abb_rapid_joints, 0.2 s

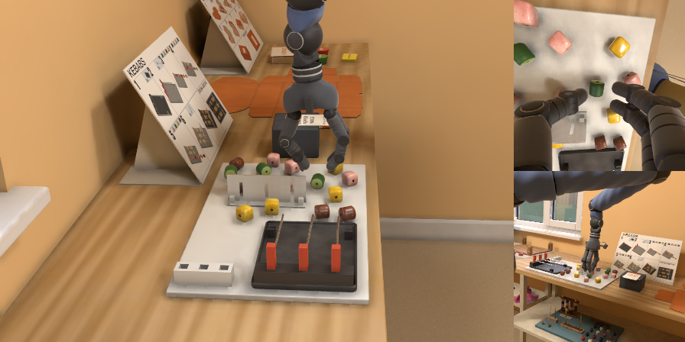R joints 107 27 -117 116 -69 11 -21, 635 -89 74, -10 -3 -99, -95 -29 10, 35, tips 0 -29 176, 15 28 178, -15 28 178. Torso joints 712. Base. Camera 147 1182 651, 41 -82 -40, -90 -43 -4
MoveAbsJ [107.4,27.1,-116.6,116.0,-69.1,11.3,-21.0], vmax, fine, tool0;
g_MoveTo 35.0;
Set_thumb [0.0,-29.4,176.2];
Set_index [15.2,28.1,178.1];
Set_middle [-15.2,28.0,177.8];
Set_torso [712.0];
Set_base [0.0,0.0,0.0];

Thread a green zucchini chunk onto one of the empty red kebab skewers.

MoveAbsJ [107.2,27.2,-116.6,115.8,-69.0,11.2,-20.7], vmax, fine, tool0;
Set_thumb [0.0,-29.5,176.1];
Set_index [15.2,28.2,178.0];
Set_middle [-15.2,28.4,177.7];
Set_base [0.1,0.3,0.0];
